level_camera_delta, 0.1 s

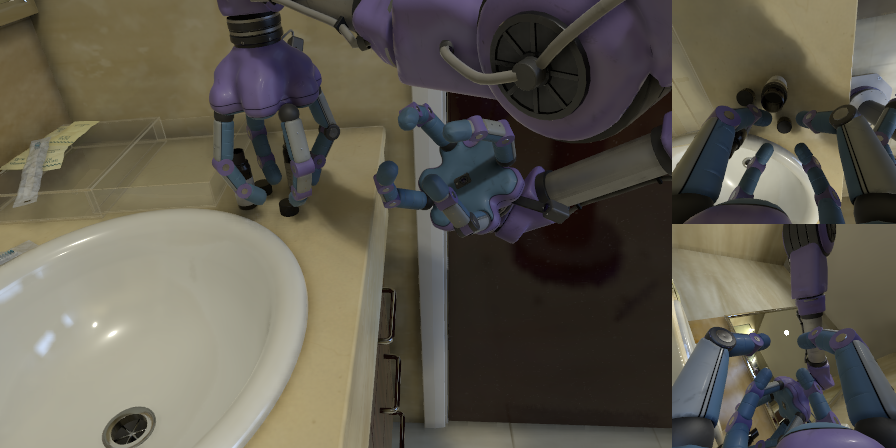R 66 252 534, -52 -64 -56, -19 -55 81, 60, tips 0 -40 179, 40 0 179, 0 40 179, -40 0 178. L -104 315 624, 0 100 0, 88 0 48, 54, tips 0 37 179, 37 0 179, 0 -37 179, -37 0 179. Camera 1161, -6 53 85, 99 11 0

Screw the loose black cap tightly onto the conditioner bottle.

R500500500500500500501t500500499i500500500m500500500r499500500 L500501499500500500500t500500500i500500500m500500500r500500500
